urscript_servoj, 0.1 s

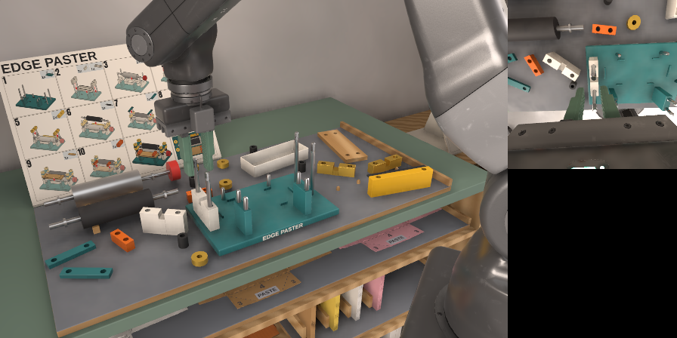R joints 0 38 88 0 54 30, 547 -62 959, 0 0 -100, -50 -86 0, 25. Torso joints 486. Base. Camera 122 483 1319, 44 -76 -48, -87 -49 -4
servoj([-0.0049, 0.6616, 1.5408, 0.0058, 0.9376, 0.5285])
rq_move(198)
set_torso([0.486])
set_base([0.000, 0.000, 0.0000])

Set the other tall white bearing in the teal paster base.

servoj([-0.0288, 0.6280, 1.4573, 0.0055, 1.0575, 0.3186])
rq_move(182)
